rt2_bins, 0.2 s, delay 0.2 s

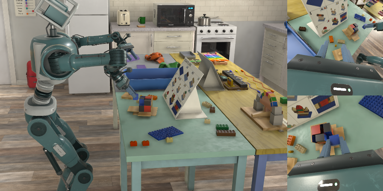R 460 -114 126, 63 -18 -76, -28 -96 0, 29. L 529 288 250, 42 -71 -56, -86 -51 0, 42. Base. Camera 82 -2049 797, 21 92 -32, 98 -22 1

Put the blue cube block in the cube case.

0 127 128 128 128 128 128 202 128 128 128 128 128 128 157 128 128 128
